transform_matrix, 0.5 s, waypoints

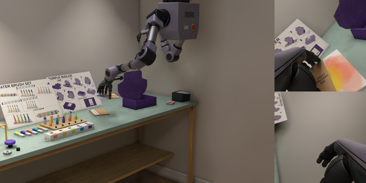R 523 -236 495, 36 -11 -92, 78 59 23, 46, tips 15 16 124, 23 77 125, 5 78 125, -14 78 121, -35 78 109. L 331 405 147, 8 -1 -100, -90 42 -8, 96, tips 15 8 123, 26 -109 123, 5 -109 124, -16 -109 121, -39 -100 104. Base. Camera -1495 2268 693, 63 -76 -19, -77 -64 0
right matrix: -0.516 0.775 0.365 0.523 0.802 0.587 -0.114 -0.236 -0.302 0.234 -0.924 0.495; gripper: 0.046; thumb: 0.015 0.016 0.124; index: 0.023 0.077 0.125; middle: 0.005 0.078 0.125; ring: -0.014 0.078 0.121; little: -0.035 0.078 0.109
left matrix: -0.423 -0.902 0.082 0.331 -0.906 0.424 -0.011 0.405 -0.025 -0.079 -0.997 0.147; gripper: 0.096; thumb: 0.015 0.008 0.123; index: 0.026 -0.109 0.123; middle: 0.005 -0.109 0.124; ring: -0.016 -0.109 0.121; little: -0.039 -0.100 0.104
base: 0.000 0.000 0.000

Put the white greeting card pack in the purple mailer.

right matrix: -0.516 0.775 0.365 0.523 0.802 0.587 -0.114 -0.237 -0.302 0.234 -0.924 0.495; index: 0.023 0.078 0.125; little: -0.035 0.079 0.109
left matrix: -0.344 -0.935 0.088 0.341 -0.939 0.345 -0.002 0.401 -0.028 -0.083 -0.996 0.153; gripper: 0.087; thumb: 0.014 -0.007 0.125; index: 0.026 -0.099 0.126; middle: 0.005 -0.103 0.125; ring: -0.016 -0.101 0.123; little: -0.040 -0.101 0.104
